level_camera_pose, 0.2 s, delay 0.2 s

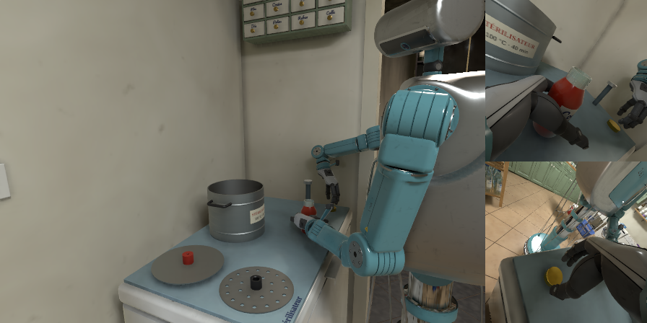R 387 441 1267, 1 100 0, 9 0 -100, 54, tips 16 12 125, 24 82 126, 6 81 125. L 252 449 1070, 53 28 80, 84 0 -55, 95, tips 15 8 124, 21 -101 126, 4 -102 125. Base. Camera 504, -1 19 98, 100 4 0
R597610567501600500509500400054t500500500i500500500m500500500 L563612517553528580584500445095t500500500i500500500m500500500 B500500500

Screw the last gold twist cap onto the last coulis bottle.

R596618565499600501509501400055t500499500 L563612517553528580583500445086t500495500i500502500m500505500
